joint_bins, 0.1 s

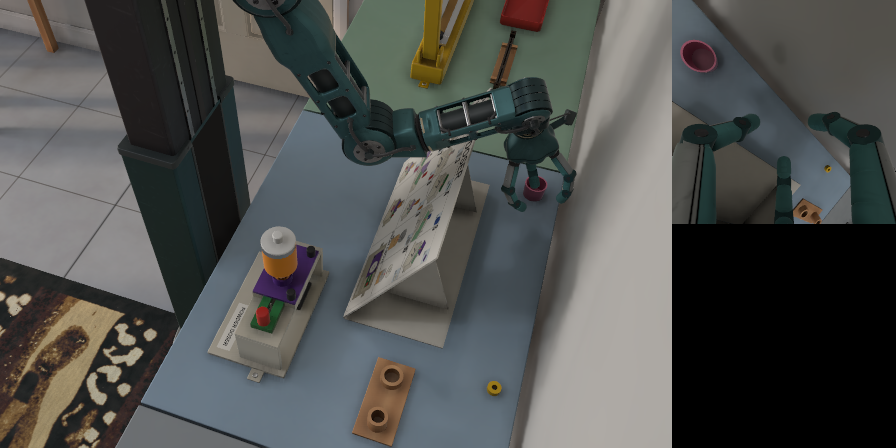R joints -19 20 94 25 -98 90, 522 162 153, 36 -16 -92, 29 -92 27, 65, tips 0 -41 152, 35 20 152, -35 20 152. Torso joints 744. Base. Camera 465 -782 1159, -21 58 -78, 94 34 0

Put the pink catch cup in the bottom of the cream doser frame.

123 133 111 132 135 117 111 128 128 128 128 128 128 128 128 128 128 128 128 128
